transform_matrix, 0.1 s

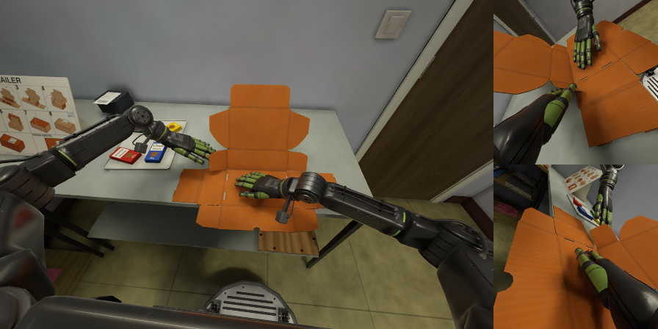R 420 -5 795, 7 12 -99, 49 86 14, 30, tips 56 104 74, 27 143 96, 4 154 101, -17 144 98, -40 124 84. L 517 270 852, -1 3 -100, -26 97 3, 28, tips 56 -104 74, 25 -141 100, 5 -153 102, -18 -145 98, -40 -124 84. Base. Head 6 49. Camera 99 9 1350, 66 7 -75, 10 -99 0
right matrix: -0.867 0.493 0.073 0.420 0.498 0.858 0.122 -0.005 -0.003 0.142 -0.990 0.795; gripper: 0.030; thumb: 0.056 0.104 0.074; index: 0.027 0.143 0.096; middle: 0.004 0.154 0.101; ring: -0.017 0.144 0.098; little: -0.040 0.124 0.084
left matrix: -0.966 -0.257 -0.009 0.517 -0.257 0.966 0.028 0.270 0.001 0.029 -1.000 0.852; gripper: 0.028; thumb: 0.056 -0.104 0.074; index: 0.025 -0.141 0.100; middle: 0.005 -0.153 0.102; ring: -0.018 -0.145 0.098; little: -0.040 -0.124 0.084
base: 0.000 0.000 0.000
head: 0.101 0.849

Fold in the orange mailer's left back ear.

right matrix: -0.862 0.505 0.040 0.419 0.506 0.859 0.081 -0.009 0.006 0.090 -0.996 0.787; gripper: 0.016; thumb: 0.056 0.104 0.075; index: 0.027 0.143 0.097; middle: 0.001 0.140 0.115; ring: -0.017 0.143 0.099
left matrix: -0.966 -0.257 -0.010 0.494 -0.257 0.966 0.027 0.246 0.003 0.029 -1.000 0.868; gripper: 0.029; thumb: 0.057 -0.104 0.074; index: 0.027 -0.144 0.095; little: -0.040 -0.124 0.085
